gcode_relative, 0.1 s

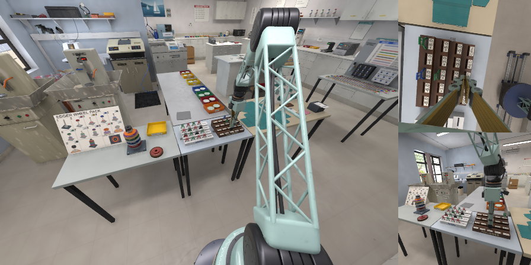R 820 -386 95, 0 0 -100, -100 0 0, 2. Camera 60 182 786, 72 -25 -65, -33 -94 0

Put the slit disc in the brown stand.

G91 G1 X-0.3 Y0.0 Z-3.2 A0.0 B0.0 C0.0 S0.0
